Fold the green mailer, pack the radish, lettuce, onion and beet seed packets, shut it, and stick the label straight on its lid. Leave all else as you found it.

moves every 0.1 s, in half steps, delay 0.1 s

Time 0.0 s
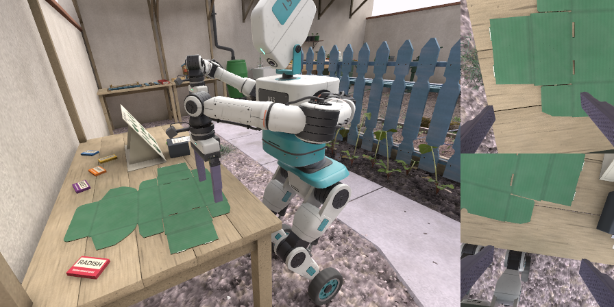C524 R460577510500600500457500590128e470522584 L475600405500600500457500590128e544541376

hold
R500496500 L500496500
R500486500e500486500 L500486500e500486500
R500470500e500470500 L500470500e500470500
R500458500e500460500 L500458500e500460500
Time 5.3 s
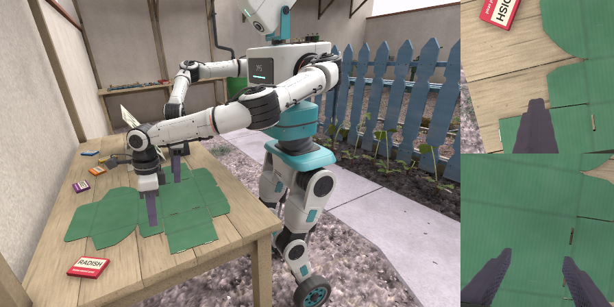C524 R434615457487599497465499594076e451520528 L433614386490599496465500594000e513533382

R500526500 L500528502
R502554500 L499554504
R500558500 L499562506
R500546498 L499552504
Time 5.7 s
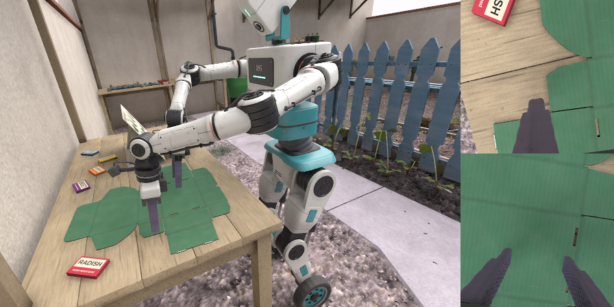C524 R434622457487599496465499594076e451523528 L433622387491599496465500594000e512536383

R500538500 L500536502
R500530500 L500522500
R498522502 L498510500
hold
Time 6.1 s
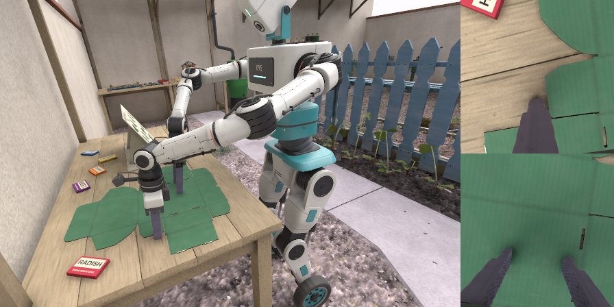C524 R434628457487599495465500594075e451528526 L433628387490599496465500594000e511540386

hold
R498530502 L495506507
R498536502 L492502515
R498538502 L492498515
L493494505
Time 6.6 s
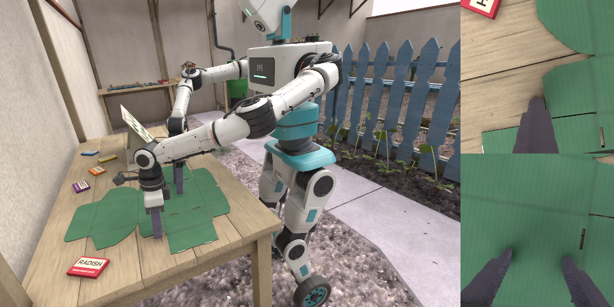C524 R434628457487599495465500594075e451528526 L432628389490599496465500594000e510540387

L493484509
L492470511
L489462520504502501500
L486462527507502503500
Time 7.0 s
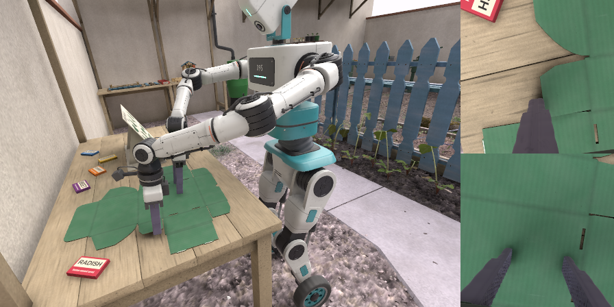C524 R434628457487599495465500594075e451528526 L432624390490599495465501594000e510538386

L482464537511500502500
L478468550517500503500
L473480561521502507500
L472496565524502508500
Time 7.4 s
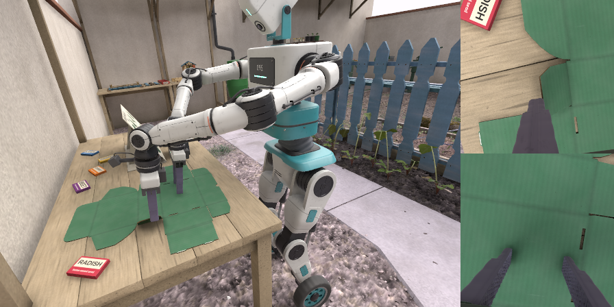C524 R434628457487599495465500594075e451528526 L430615395488599500465496594000e510535385

L474504555519502507500
L476512552515502504500
L478522550509500503500
L479528546
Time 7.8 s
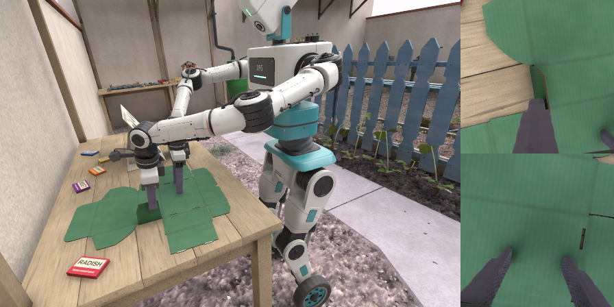C524 R434628457487599495465500594075e451528526 L425615408483598514467481593000e509537387

L483536533
L488540524
L490540516
L495530505500500498500
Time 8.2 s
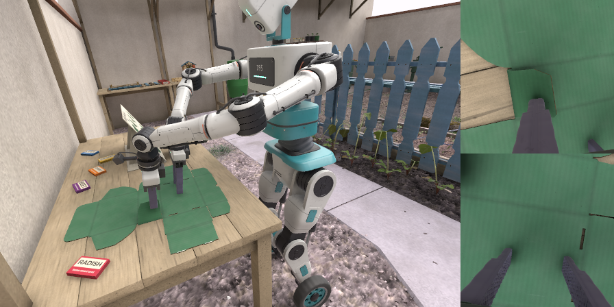C524 R434628457487599495465500594075e451528526 L422621417482597516467479592000e506541393

L502484486493500497500
L509438464489500496500
L514424445485500494500
L525438437485498492500
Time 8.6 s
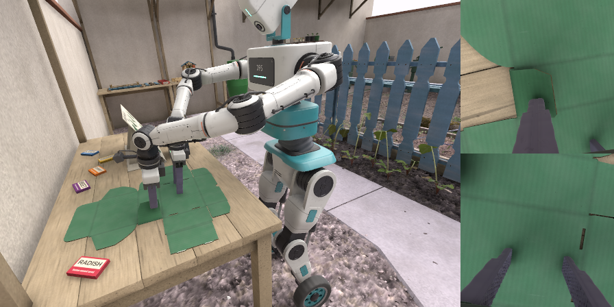C524 R434628457487599495465500594075e451528526 L423617415484598511467484593000e506538392

L546468446489498492500
L571496462493500491500e540480447
L586514480494500491500e554484443
L592522493499500492500e556498447
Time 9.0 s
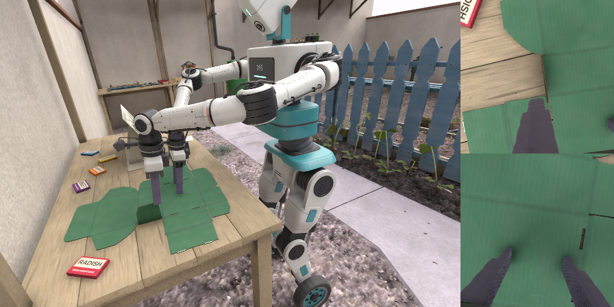C524 R434628457487599495465500594075e451528526 L434608404489599502466495594000e512531382

L595526499501500492500e555502453
L593526501501500492500e556504459
L593526501501500492500e557504463
L595528501500500490500
